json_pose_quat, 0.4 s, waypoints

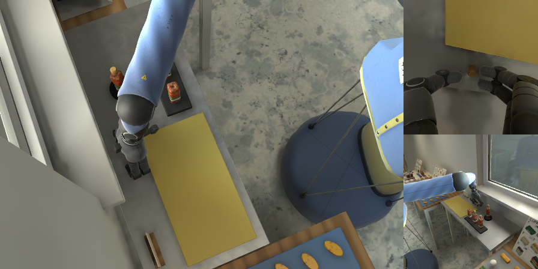R 887 -14 20, 21 8 -97, -38 93 0, 31, tips 0 -28 159, 15 26 160, -15 25 160. Base. Camera 717 324 1342, -4 -28 -96, -99 15 0
{"arm": {"position": [0.887, -0.014, 0.020], "rotation": [0.112, -0.191, 0.975, 0.021], "gripper": 0.031, "thumb": [0.000, -0.028, 0.159], "index": [0.015, 0.026, 0.160], "middle": [-0.015, 0.025, 0.160]}, "base": [0.000, 0.000, 0.000]}

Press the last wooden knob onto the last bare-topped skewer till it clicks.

{"arm": {"position": [0.887, -0.013, 0.007], "rotation": [0.114, -0.192, 0.975, 0.021], "index": [0.015, 0.027, 0.160]}}
